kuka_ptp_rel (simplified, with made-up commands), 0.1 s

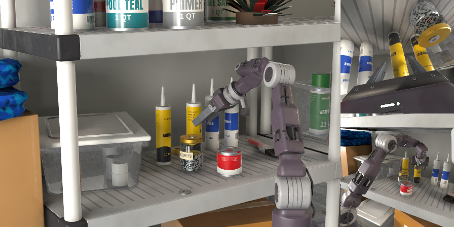R joints 17 29 21 71 27 43 -52, 691 39 147, 62 45 -64, -58 81 0, 71. Camera -1155 698 563, 94 -27 -20, -28 -96 -1

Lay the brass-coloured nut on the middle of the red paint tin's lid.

PTP_REL {A1 -1.20, A2 1.07, A3 -0.36, A4 -1.47, A5 -0.87, A6 -0.07, A7 1.10}
